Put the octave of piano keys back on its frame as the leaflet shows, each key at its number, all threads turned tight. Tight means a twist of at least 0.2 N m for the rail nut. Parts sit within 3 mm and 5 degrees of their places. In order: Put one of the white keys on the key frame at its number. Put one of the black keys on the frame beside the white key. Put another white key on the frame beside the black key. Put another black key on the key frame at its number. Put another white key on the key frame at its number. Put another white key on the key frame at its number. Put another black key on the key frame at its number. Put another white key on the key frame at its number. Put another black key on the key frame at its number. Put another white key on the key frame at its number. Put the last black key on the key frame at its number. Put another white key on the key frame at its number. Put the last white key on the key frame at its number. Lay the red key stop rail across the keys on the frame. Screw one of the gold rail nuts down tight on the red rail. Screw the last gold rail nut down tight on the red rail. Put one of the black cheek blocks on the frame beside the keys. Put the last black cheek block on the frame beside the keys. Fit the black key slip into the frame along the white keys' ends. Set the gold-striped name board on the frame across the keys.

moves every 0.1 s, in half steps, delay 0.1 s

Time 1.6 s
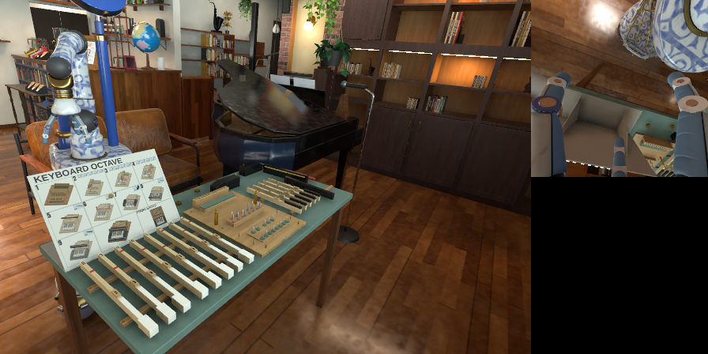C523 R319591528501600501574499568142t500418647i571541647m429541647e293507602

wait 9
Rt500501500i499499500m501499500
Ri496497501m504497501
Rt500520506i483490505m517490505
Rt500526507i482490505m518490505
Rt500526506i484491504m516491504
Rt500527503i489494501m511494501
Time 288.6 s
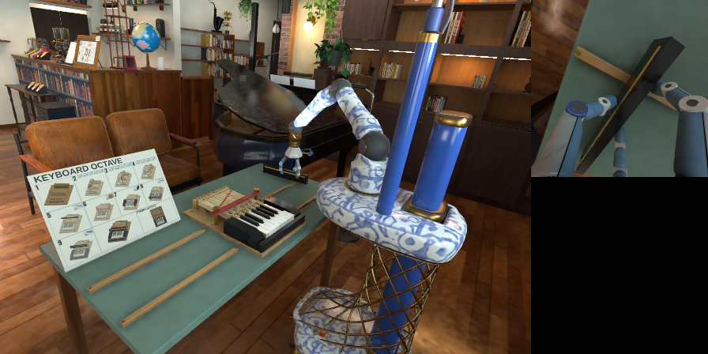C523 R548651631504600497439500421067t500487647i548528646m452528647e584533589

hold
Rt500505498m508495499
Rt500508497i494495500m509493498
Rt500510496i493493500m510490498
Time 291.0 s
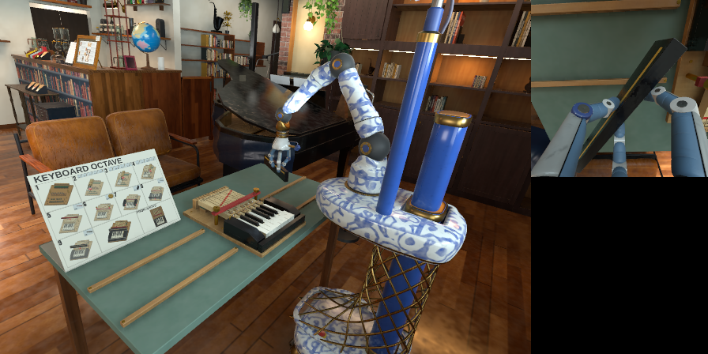C523 R525627585503600498405502468042t500492646i534522646m465520646e573508559

R450498395500536500500
R450498395500538500500
R453498393500538500500
R450500395500536500500
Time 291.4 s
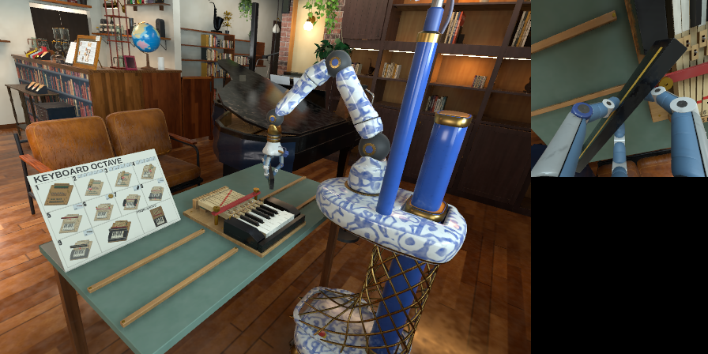C523 R515627563503600497400503495042t500492646i534522646m465520646e567506548

R450500395500536498500
R452498395500538498500
R452498395500538500500
R452498395502536500500
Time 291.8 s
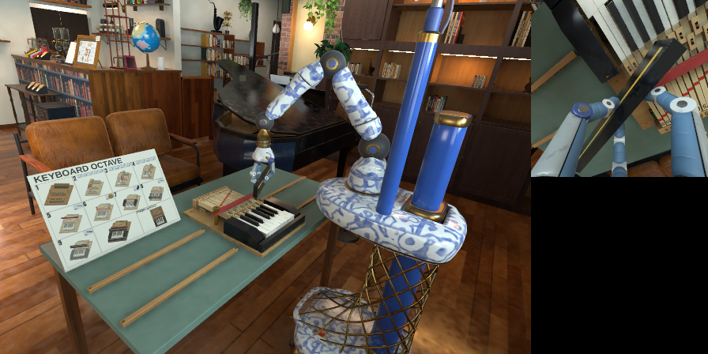C523 R505627541504600497403505522042t500492646i534522646m465520646e559507537

R452498395502536500500
R452500395500536500500
R455500404500536500500
R462500415500532500500
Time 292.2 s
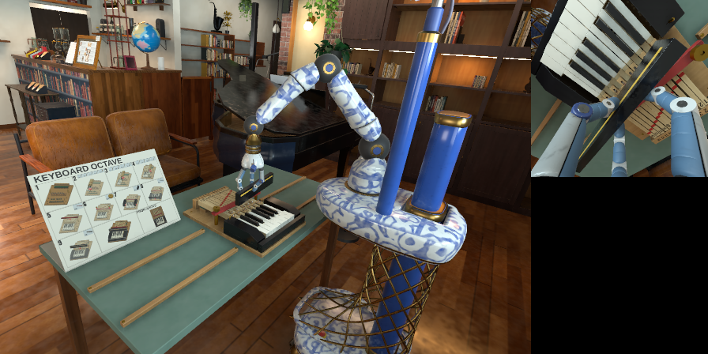C523 R494627519504600497412505547042t500492646i534522646m465520646e552510525

R471498438500522502500
R483498462500514502500
R492498483
hold
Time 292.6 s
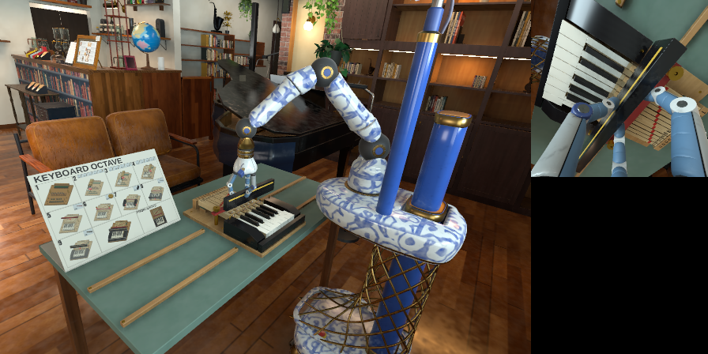C523 R489627507504600497420505560042t500492646i534522646m465520646e549513518

hold
hold
R505506495502498500500
R507516489506496501500
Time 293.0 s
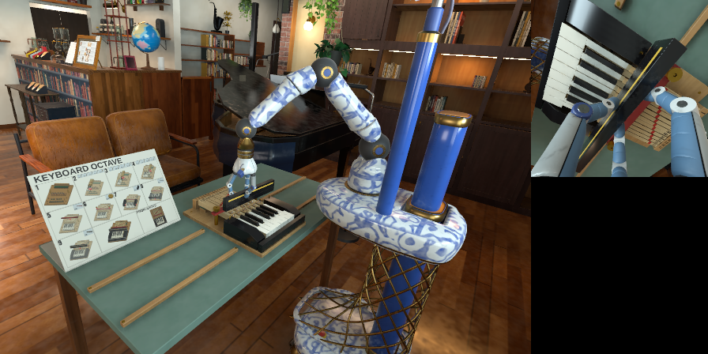C523 R489627507504600497420505560042t500492646i534522646m465520646e548513517

R509522491
R507522495504498500500
R502522498
R500522498
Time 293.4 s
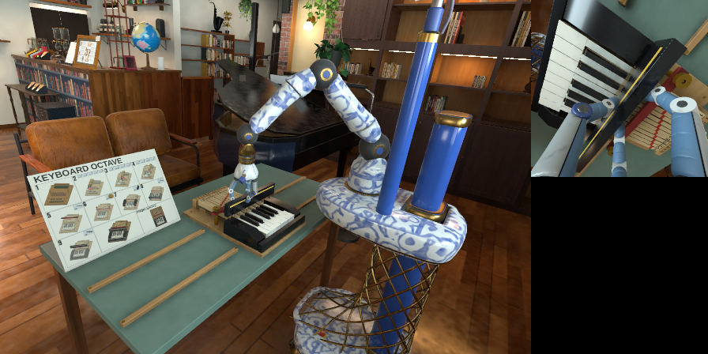C523 R490632505503600500419503559042t500492646i534522646m465520646e547515515

R500520498
R500516500
hold
hold
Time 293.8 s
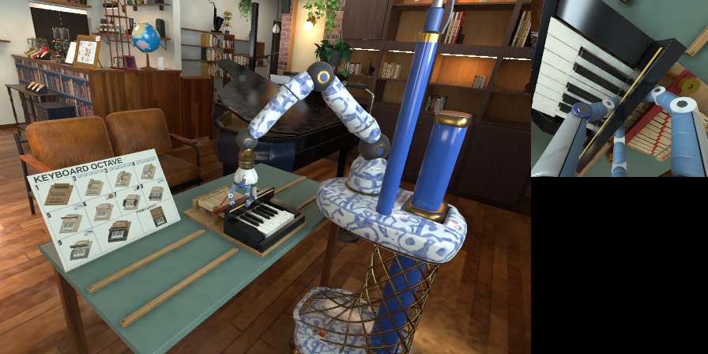C523 R490636505503600500419502559042t500492646i534522646m465520646e545517514

hold
Rt500493500i516509500m484509500
Rt500490500i517510501m483510501
Rt500489499i517510500m483510500
R502500500t500495501i511507499m489507499
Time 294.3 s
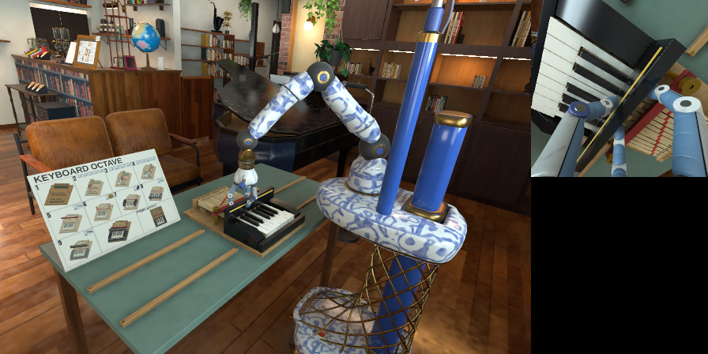C523 R490636505503600500419502558060t500488646i544527647m456525647e545517514

Rt500502500i502500499m499501499
Rt500504501i498497500m502499500
R500500500i496496500m504498500
hold
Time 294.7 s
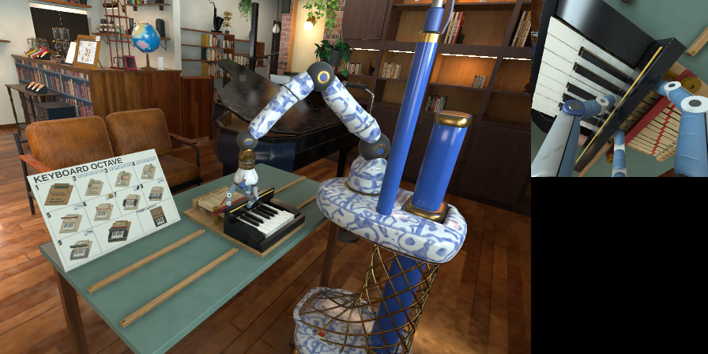C523 R490636505503600500419502558074t500485646i552531646m449530646e545517514

Rt500501500
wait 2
R500486500
R502470498
R507444495
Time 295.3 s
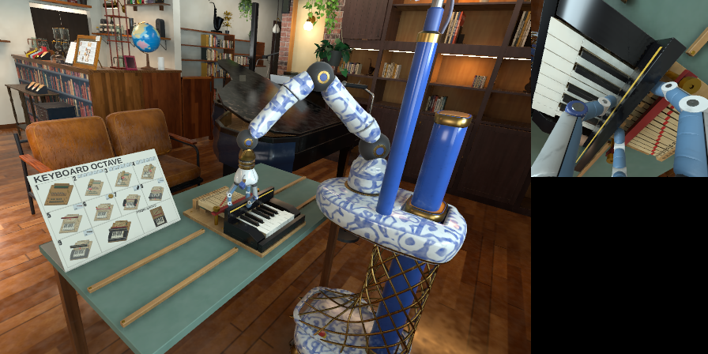C523 R490635505503600500419502558068t500487646i549528646m451528646e545516514

R516422488
R531410476
R547412465
R551418462
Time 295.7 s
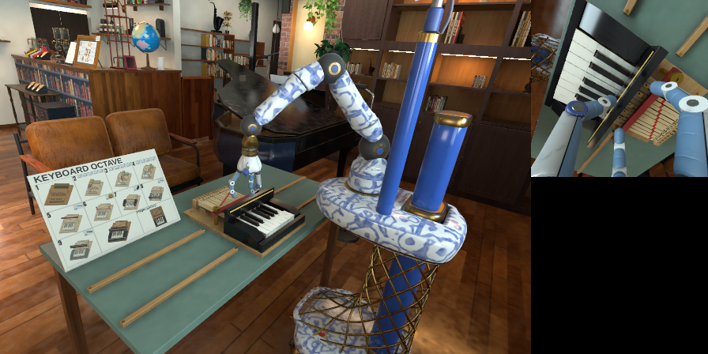C523 R494621502503600500419502558068t500487646i549528646m451529646e555508514

R545426465
R533444474
R522466485
R509484493
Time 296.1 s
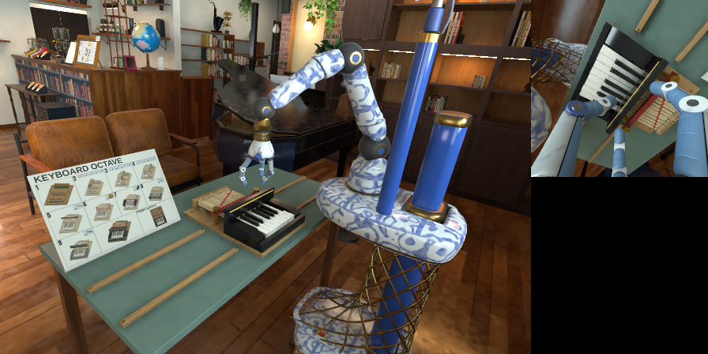C523 R503606495502600500419502558068t500487646i549528646m451529646e568500513

hold
hold
R500500500
hold
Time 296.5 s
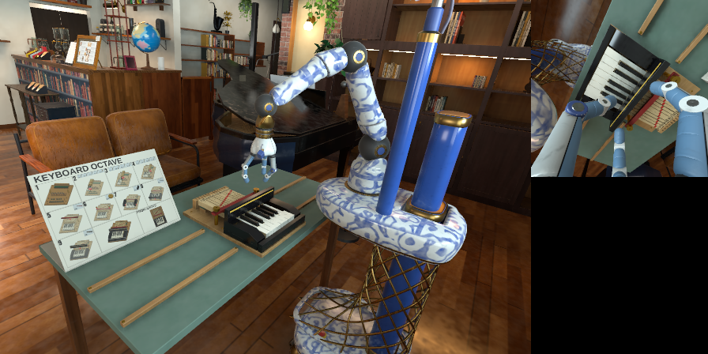C523 R504604494503600500419502558068t500487646i549528646m451529646e569499512

hold
hold
hold
hold
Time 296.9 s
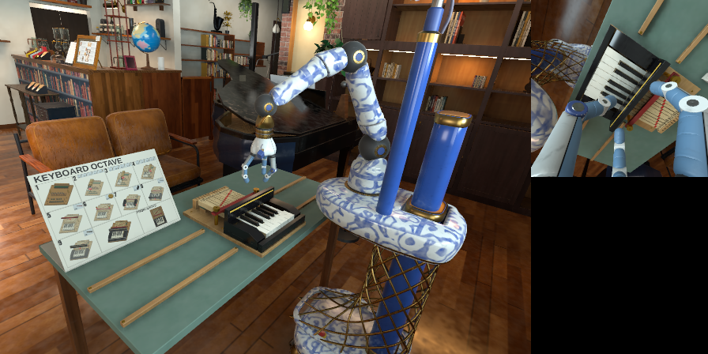C523 R504604494503600500419502558068t500487646i549528646m451529646e569499512

hold
hold
hold
hold
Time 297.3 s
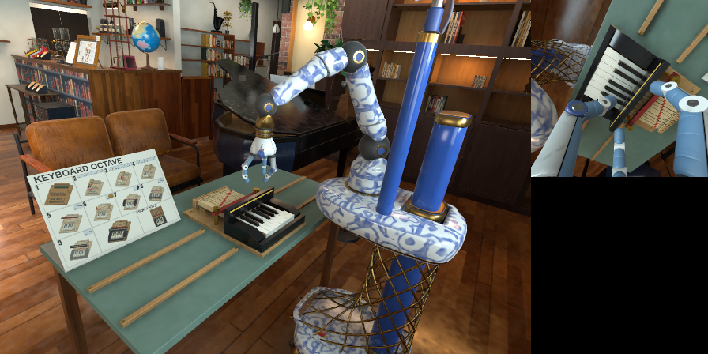C523 R504604494503600500419502558068t500487646i549528646m451529646e569499512

done
